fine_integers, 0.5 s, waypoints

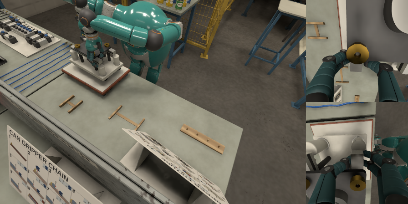R 340 -214 192, -1 -1 -100, -99 16 1, 15, tips 0 -15 145, 12 21 147, -12 14 146. L 478 -60 191, 0 1 -100, -99 17 0, 13, tips 0 13 145, 12 -11 146, -12 -22 146. Base. Camera 1027 452 765, -59 -18 -79, -39 92 8
33974,-21425,19237,20241,-23892,-14,1504,0,-1477,14477,1151,2122,14719,-1151,1351,14590,47811,-6045,19057,-20179,23972,32,1295,0,1343,14460,1152,-1117,14588,-1151,-2205,14632,0,0,0

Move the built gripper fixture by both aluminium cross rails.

33483,-23481,18473,20354,-23766,86,24,0,986,13143,1151,-264,13718,-1152,-470,13728,47346,-7867,18291,-20533,23755,-27,0,0,-1231,13003,1151,666,13665,-1152,-51,13818,-4,-30,-6
